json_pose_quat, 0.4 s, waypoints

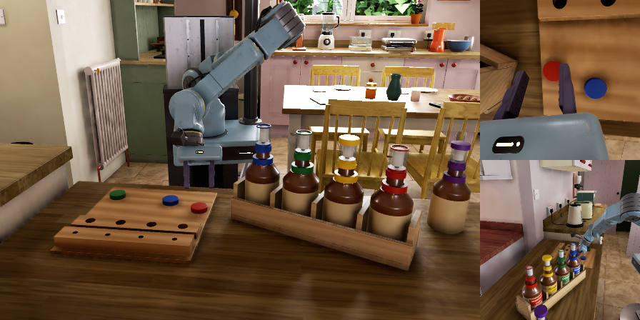R 569 -61 82, 56 -4 -83, -7 -100 1, 45. Base. Camera 1453 -63 464, -93 13 -35, 13 99 1
{"arm": {"position": [0.569, -0.061, 0.082], "rotation": [0.014, 0.956, -0.030, 0.293], "gripper": 0.045}, "base": [0.000, 0.000, 0.000]}

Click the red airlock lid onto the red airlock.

{"arm": {"position": [0.565, -0.062, 0.029], "rotation": [0.015, 0.956, -0.035, 0.293]}}
